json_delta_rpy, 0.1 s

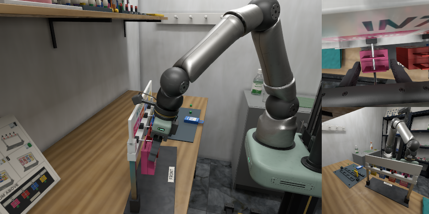R 463 361 209, 24 4 -97, 17 -99 0, 64. Base. Camera 304 876 573, 24 -89 -38, -96 -26 1

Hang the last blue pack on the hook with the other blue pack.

{"arm": {"position": {"x": -0.9, "y": -0.1, "z": 0.9}}}
